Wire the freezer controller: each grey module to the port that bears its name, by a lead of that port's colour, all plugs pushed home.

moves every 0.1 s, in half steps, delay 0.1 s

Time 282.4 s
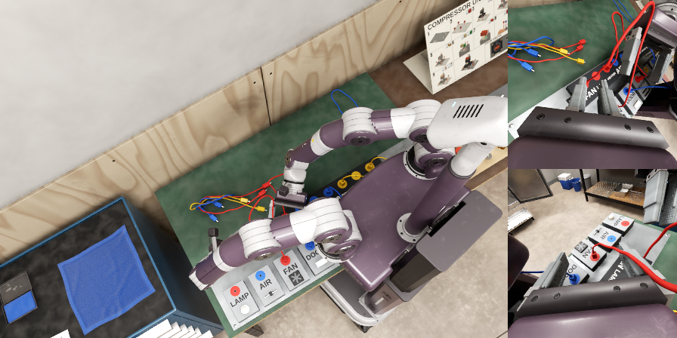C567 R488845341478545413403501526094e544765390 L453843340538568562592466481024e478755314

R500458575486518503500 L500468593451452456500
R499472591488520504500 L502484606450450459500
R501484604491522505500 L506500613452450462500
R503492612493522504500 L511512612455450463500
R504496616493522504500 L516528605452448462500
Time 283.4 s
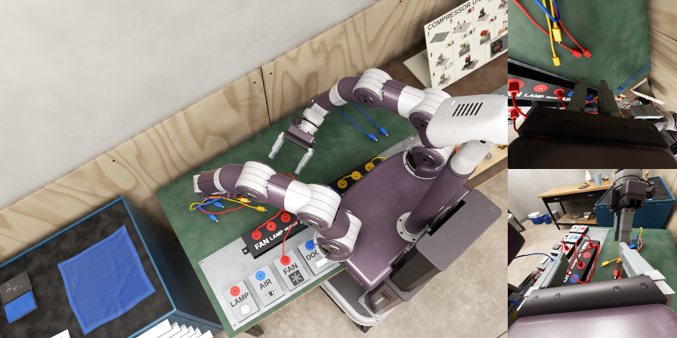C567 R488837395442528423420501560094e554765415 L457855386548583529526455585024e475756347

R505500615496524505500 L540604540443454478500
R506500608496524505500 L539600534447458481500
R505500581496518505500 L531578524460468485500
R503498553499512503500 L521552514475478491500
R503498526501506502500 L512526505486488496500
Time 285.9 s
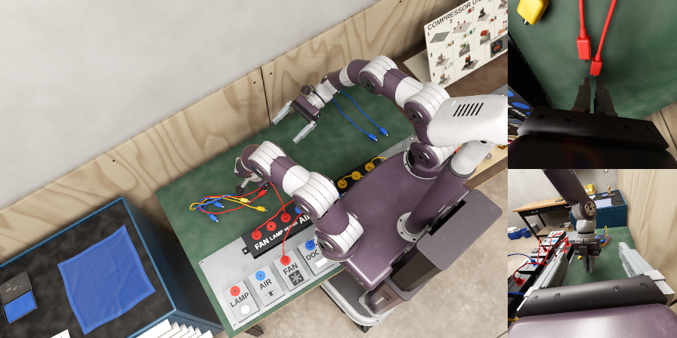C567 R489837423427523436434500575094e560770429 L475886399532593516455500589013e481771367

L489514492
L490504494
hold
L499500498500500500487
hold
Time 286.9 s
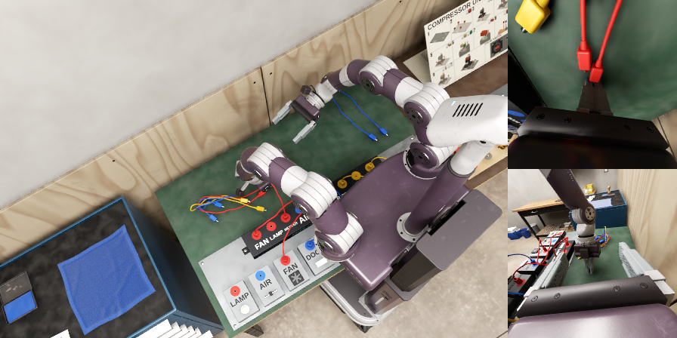C567 R489837423427523436434500575094e560770429 L473889398531594516454500589004e480773367

L519488522
L524486528
L526486531
L526490531
L524496532
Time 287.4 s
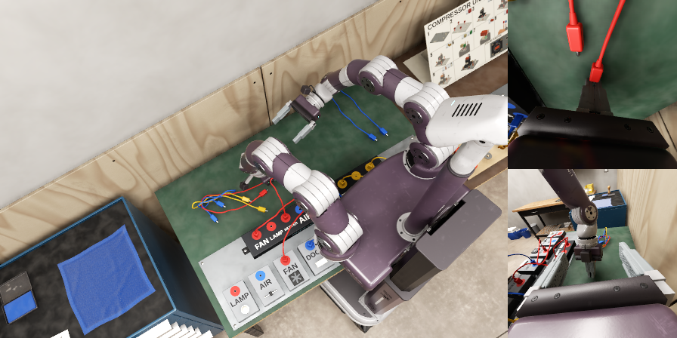C567 R489837423427523436434500575094e560770429 L478886405530594516454500589004e484771371

L523500535
L523502535
L523502535
L521504534
L519506531
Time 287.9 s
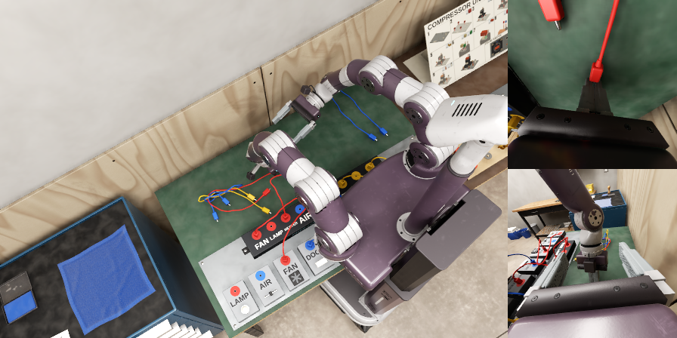C567 R489837423427523436434500575094e560770429 L484887414531594516454500589004e488773376

L516508521
L510504515
L506502506
L503500501501500502516
hold
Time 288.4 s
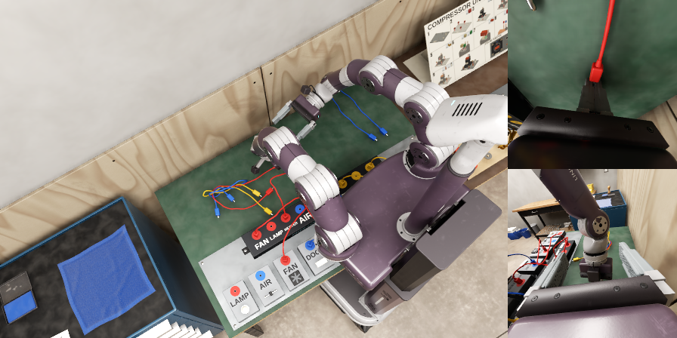C567 R489837423427523436434500575094e560770429 L487888419531594516454500589004e490775380

hold
hold
hold
hold
hold
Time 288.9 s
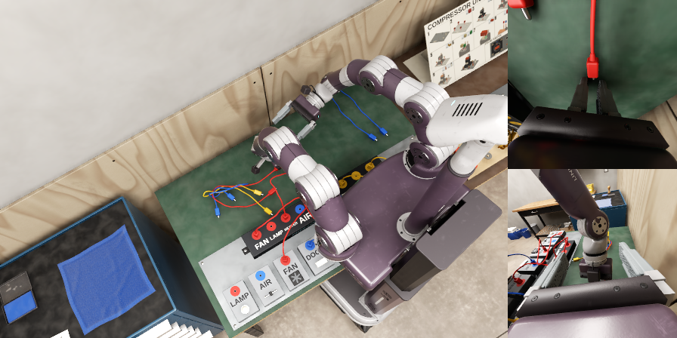C567 R489837423427523436434500575094e560770429 L487888419530594516454499589020e490775380

hold
L499498498
hold
hold
L501498497
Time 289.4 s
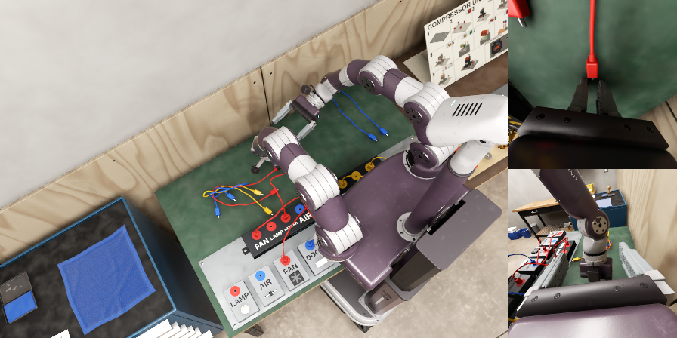C567 R489837423427523436434500575094e560770429 L487888419530594516454499589020e490775379

hold
hold
L502478499
L500462496501500497514
L487464480507502487500
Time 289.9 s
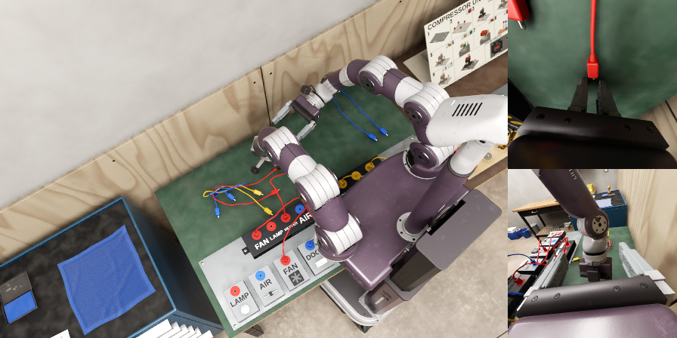C567 R489837423427523436434500575094e560770429 L487887419530594516454499589020e490774379

L474478464514502475500
L465484455517500468500
L467484456515500469500
L480490472510500481500
hold
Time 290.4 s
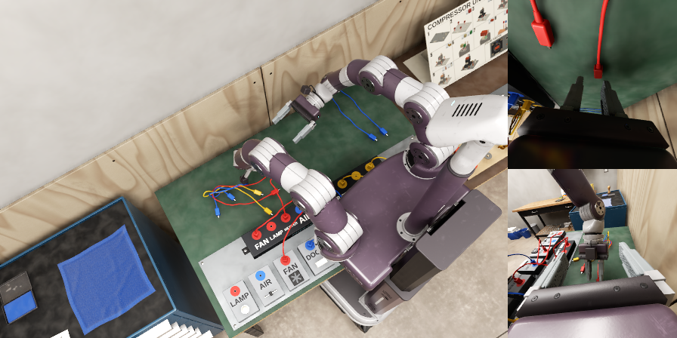C567 R488837423427523436434500575094e560770429 L480881411548584525454499589034e479774370

hold
L504498500
hold
hold
hold
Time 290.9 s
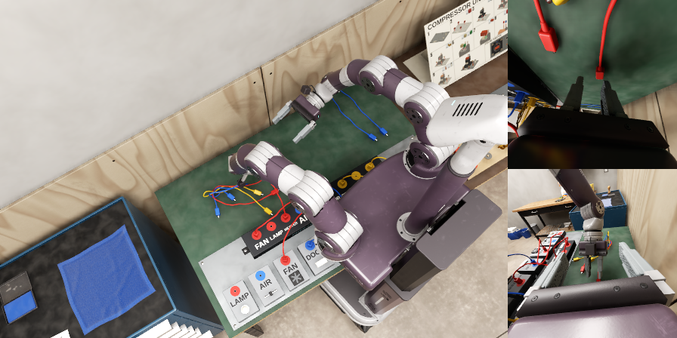C567 R489837423427523436434500575094e560770429 L479880409551582527454499589034e478775369

L496506509500500500504
L490516519
L492528515
L498534505
L502528499
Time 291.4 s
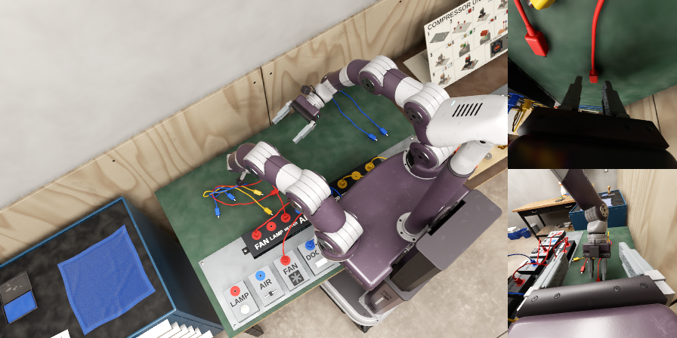C567 R489837423427523436434500575094e560770429 L478885412551582527454500589038e476781371

L502518499
hold
L502502499
hold
hold
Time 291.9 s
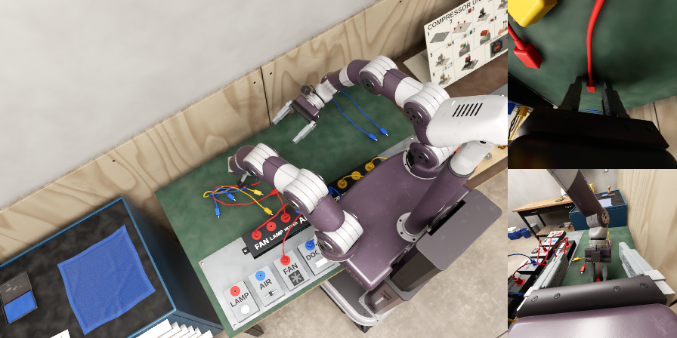C567 R489837423427523436434500575094e560770429 L478888412551582527454499589038e476783371

hold
hold
L502502499500500500462
hold
hold
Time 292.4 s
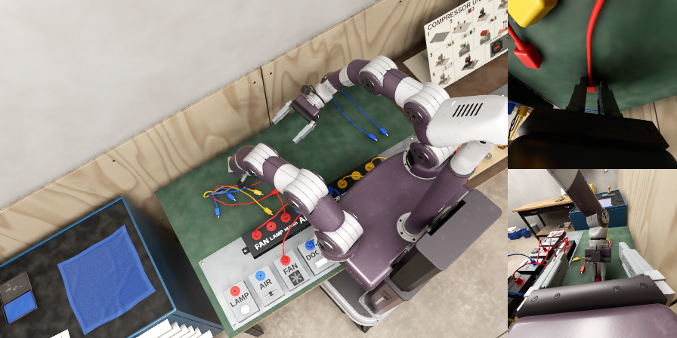C567 R489837423427523436434500575094e560770429 L477888412551582527454499589015e476783371

hold
L504492498
L504476498
R506496499 L500446500503496496500
R511492499 L498414501506492490500
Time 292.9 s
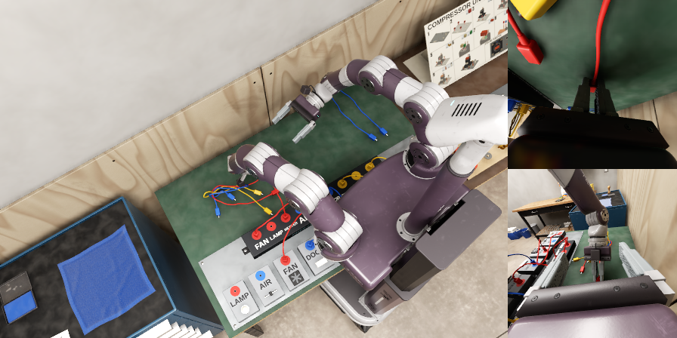C567 R489837423427523436434500575094e560770429 L477883413551581528453499588015e476779370

R515486499500498500500 L497390504511486483500
R519482501499498498500 L497372506514482476500
R520478503499498498500 L495366507517480473500
R520476503 L492364507520480473500
R519474501500498500500 L491362505521480475500
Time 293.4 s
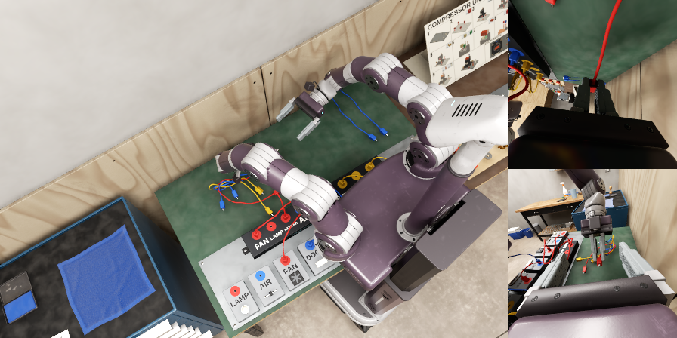C567 R493833423428523435433501574094e563766428 L476851414559566547439498579015e478761360

R514472501498498501500 L492360502521482475500
R507472501 L492360502521482475500
R498476501498502501500 L492360502523484476500
R494480501499504503500 L493362499524486478500
R489482501499504503500 L492360498524488480500
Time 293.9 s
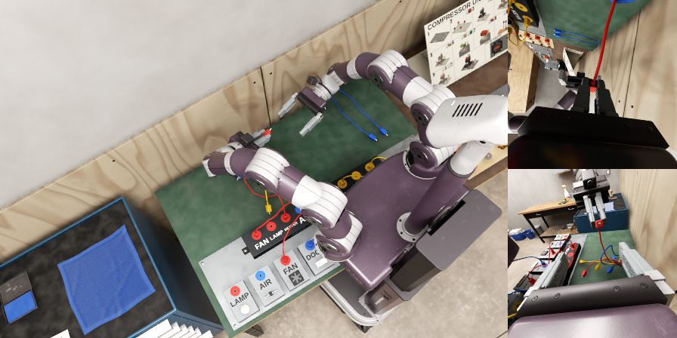C567 R494827424427522435433501575094e565762427 L474819414561545565428498569015e482749351

R489484501 L492362498524488480500
R489486501 L492360498522486481500
R492490502500502500500 L491362496522486481500
R492490502 L492362493523486483500
R494492501501502502500 L492362493525486482500
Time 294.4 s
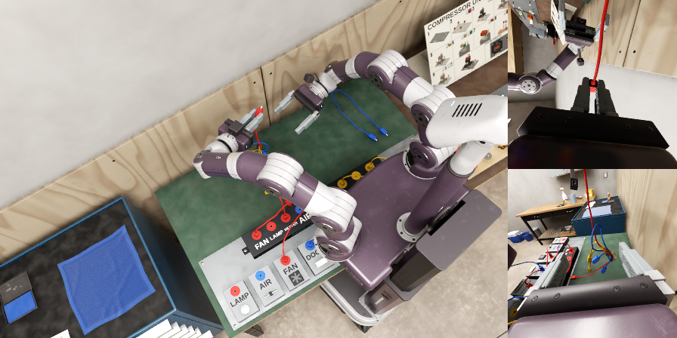C567 R491824425426521436435501576094e564761426 L471780413556520580418498558015e492735341

R493492499 L492362493525486482500
R494494501500502500500 L493380495521488484500
R496494500 L495412496517492489500
L498434496511496492500
L499442498
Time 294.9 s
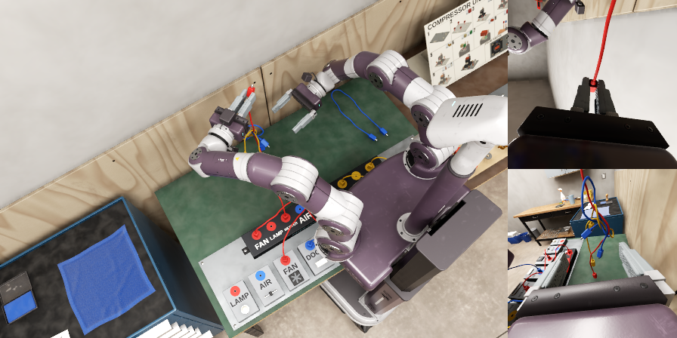C567 R489822425425521437436501577094e564761426 L469755412550501586414499550015e498730337

L501446497
L504450498
R502498499 L504454498
L504458498
L502458499
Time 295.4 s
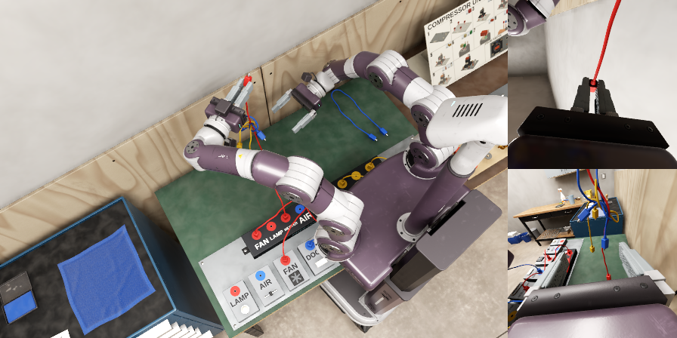C567 R489822425425521437436501577094e564761426 L469743412550500587413500550015e501728336

L502460499
L504462498
L504466498
L504476498
hold
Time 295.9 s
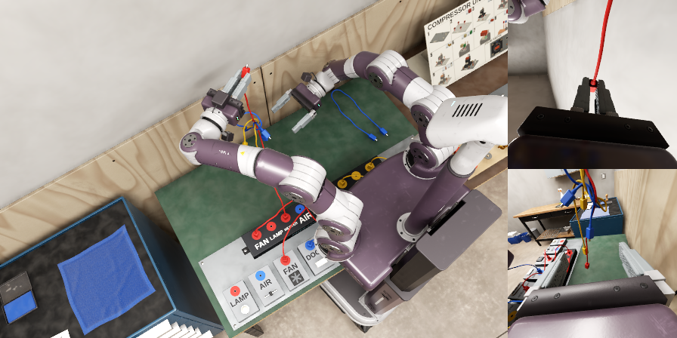C567 R489823425425521437436501577094e564761426 L469733412550500587413500550015e502726335

L502496499
hold
hold
hold
hold
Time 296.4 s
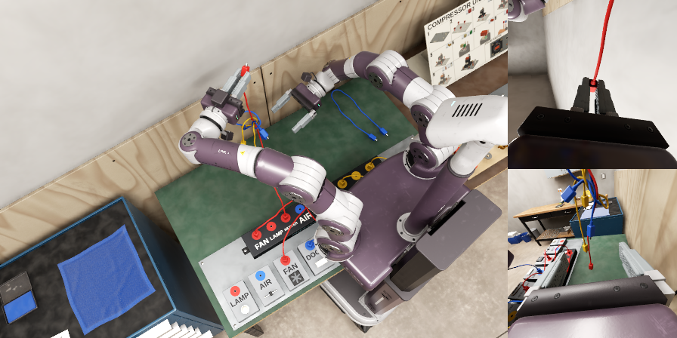C567 R489823425425521437436501577094e564761426 L469733412550500587413500550015e502726335

hold
L504498498
hold
hold
hold
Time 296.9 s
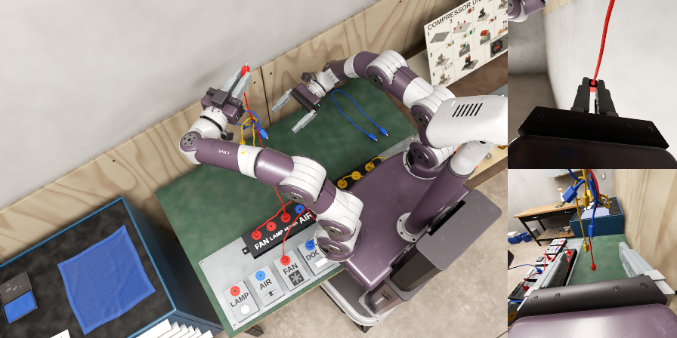C567 R489823425425521437436501577094e564761426 L469733412550500587413500550015e502726335

L504498498
hold
hold
hold
hold
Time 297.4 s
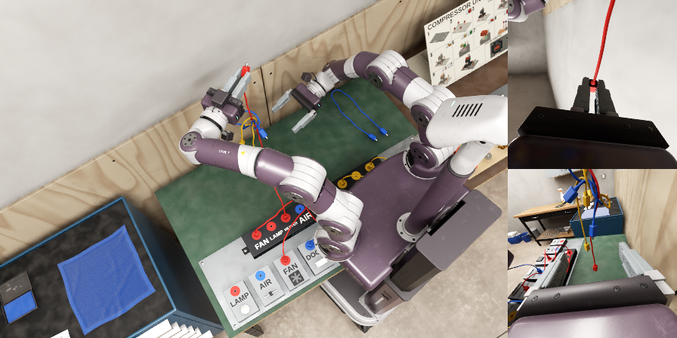C567 R489823425425521437436501577094e564761426 L469733412550500587413500550015e502726335

hold
hold
hold
hold
hold
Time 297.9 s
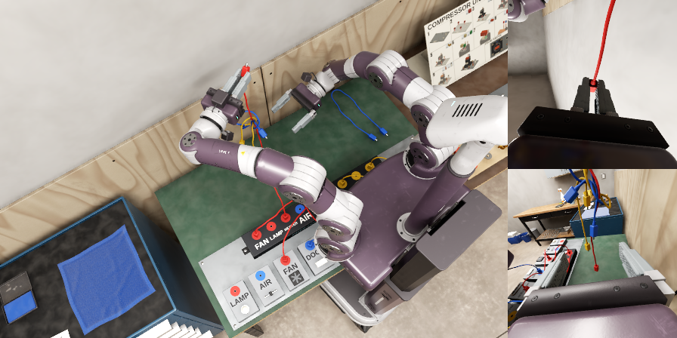C567 R489823425425521437436501577094e564761426 L469733412550500587413500550015e502726335

hold
hold
hold
hold
hold
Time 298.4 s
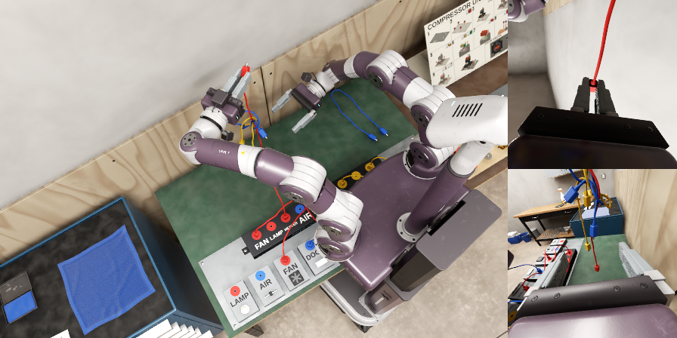C567 R489823425425521437436501577094e564761426 L469733412550500587413500550015e502726335

hold
hold
hold
hold
R500476496499500503500
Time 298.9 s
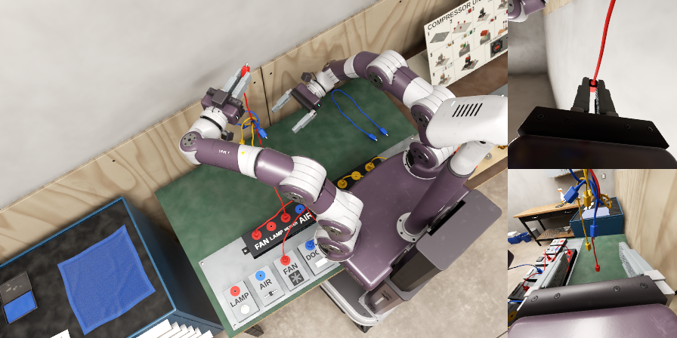C567 R489823425425521437436501577094e564761426 L469733412550500587413500550015e502726335

R495450491497500504500
R491420487497500506500
R488402486495500507500
R485392485493500508500 L504498498
R484392483493500508500
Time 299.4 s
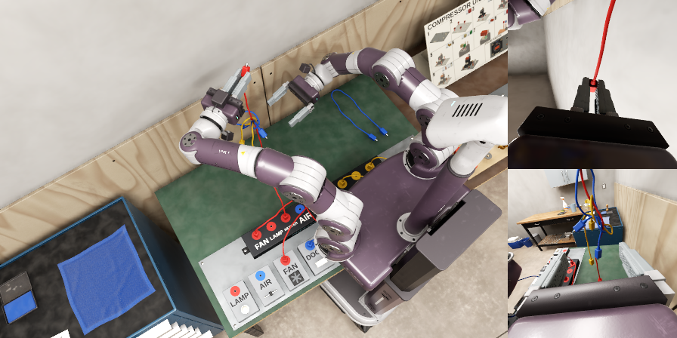C567 R486802422424515437436500577094e567751420 L469733412550500587413500550015e503726335

R485390485493500508500
R487388484493500508500
R487392484493498508500
R488400486493498508500
R492422489495500507500
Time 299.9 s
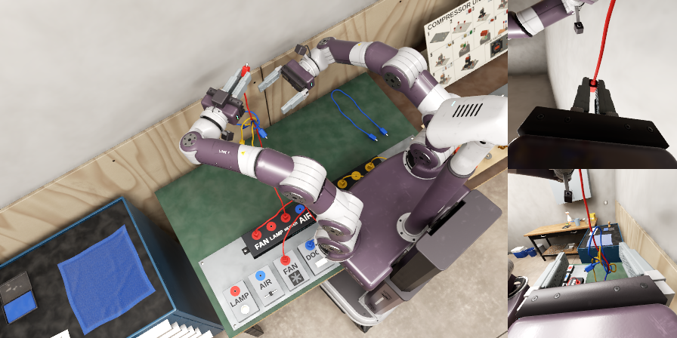C567 R481774419424506436436501576094e570742413 L469733412550500587413500550015e502726335

R495448491
R498474496497500504500
hold
hold
hold
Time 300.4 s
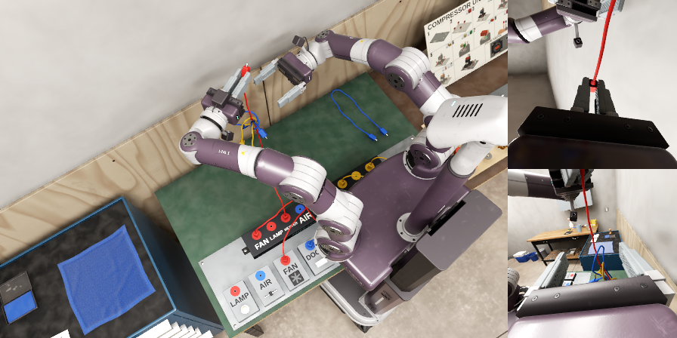C567 R480768418424503436436501577094e571740412 L469733412550500587413500550015e502726335

hold
hold
hold
R484498483
R464498467
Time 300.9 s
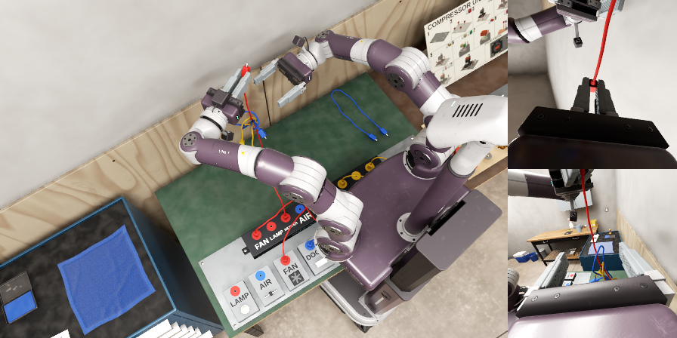C567 R480768418423503436436500577094e571740412 L469733412550500587413500550015e502726335

R443498449499500503500
R429498436
R424498430497502504500
R427498432496502502460
R444496446498500501460
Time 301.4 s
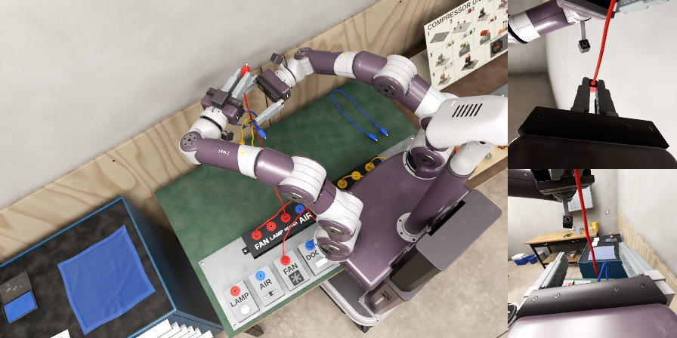C567 R460768401424501436436500576090e561743407 L469733412550500587413500550015e503726335

R463496465499500503460
R484498483499502503460
R497502495500502500464
R504520498503500496500
R501544497504500495500
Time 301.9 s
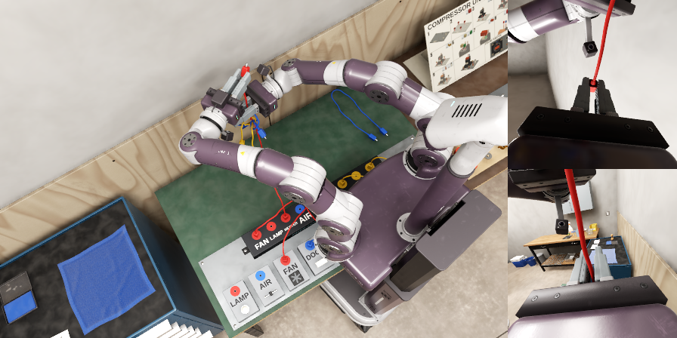C567 R455768397423500436436500577014e558744406 L469733412550500587413500550015e502726335

R497570495507500492500
R494588494509500488500
R495594496509500488500
R497598495510500490500
R500596496509500491500
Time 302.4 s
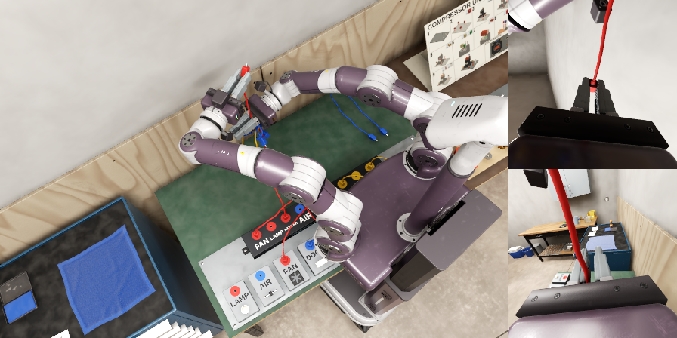C567 R453789396424512436436500576014e554750407 L469733412550500587413500550015e502726335

R503596496507500492500
R504596498505502493500
R503594501504502495500
R503594501504500495500
R502594499506500494500
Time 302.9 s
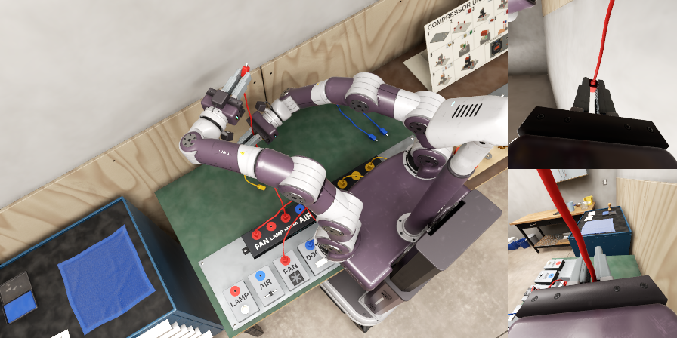C567 R453815395425520437436500577014e547760409 L469733412550500587413500550015e503726335

R504596498506500494500
R504596500506500494500
R506594503503500494500
R510592506504502495500
R517590511
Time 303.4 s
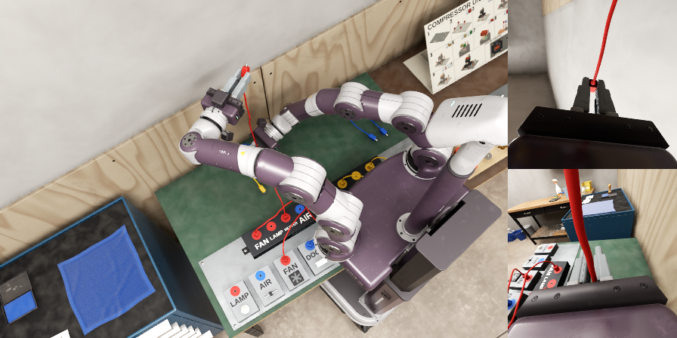C567 R453840395427526437435501576014e541774412 L469733412550500587413500550015e503726335

R522582515
R521564514
R515540510
R509518504500500500500
hold
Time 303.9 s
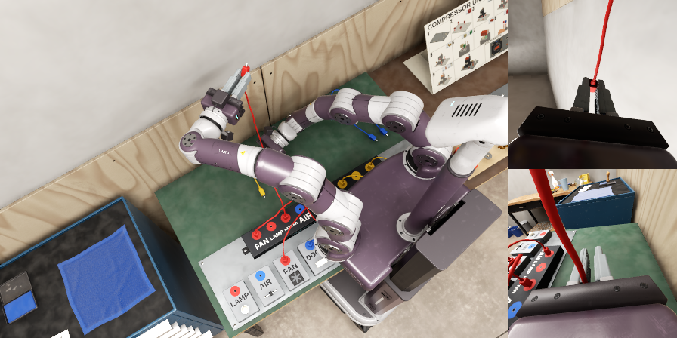C567 R457858398426527438436500577014e539787415 L469733412550500587413500550015e503726335

hold
R502498499500500500497
R503498501500500500496
hold
R502498499500500500504
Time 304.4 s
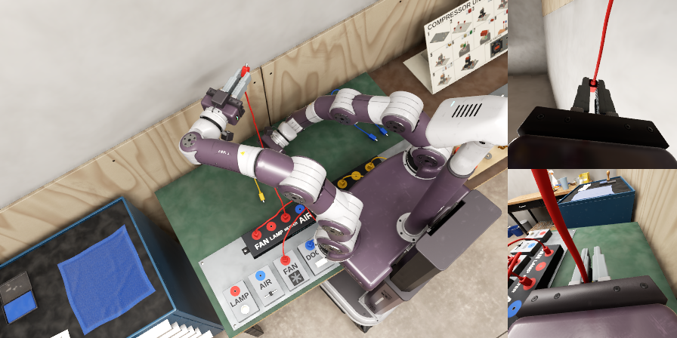C567 R457858398426528438436500577009e539788416 L469733412550500587413500550015e503726335

hold
hold
R504498500
hold
hold
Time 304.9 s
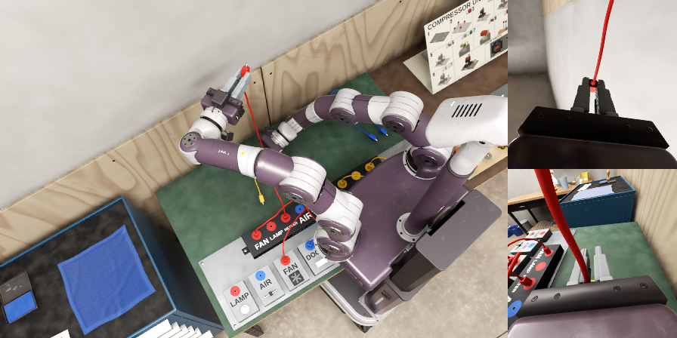C567 R457858398427528438436500577013e539788415 L469733412550500587413500550015e503726335

hold
R511498508
R522498515
R527498520
R523498517498500501531
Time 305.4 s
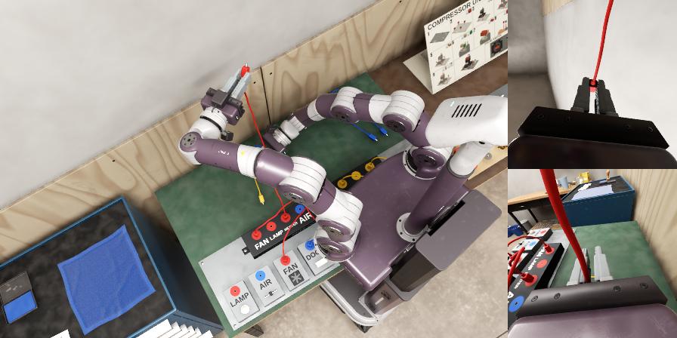C567 R460858400427528438436500577013e540787417 L469733412550500587413500550015e503726335

R514498509
hold
hold
hold
hold
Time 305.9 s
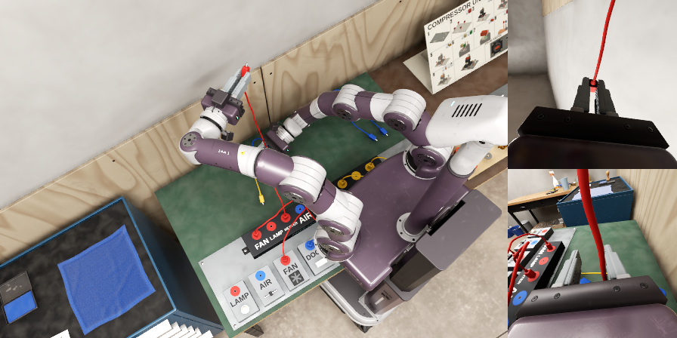C567 R462858402426527438436501577044e541787418 L469733412550500587413500550015e503726335

hold
hold
hold
hold
hold
